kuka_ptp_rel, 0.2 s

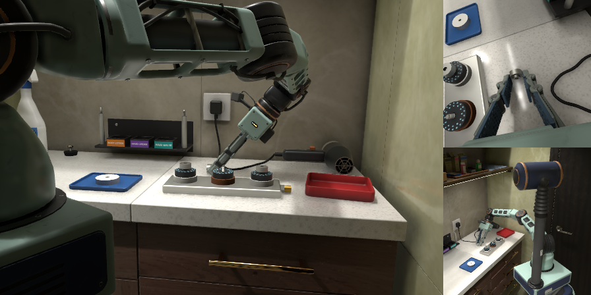R joints 18 84 67 44 -29 84 -100, 633 177 884, -28 57 -77, 90 44 -1, 25. Torso joints 359. Base. Camera -93 -360 1107, 80 57 -19, 59 -81 2

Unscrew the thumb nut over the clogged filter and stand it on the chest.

GRIP(40.5)
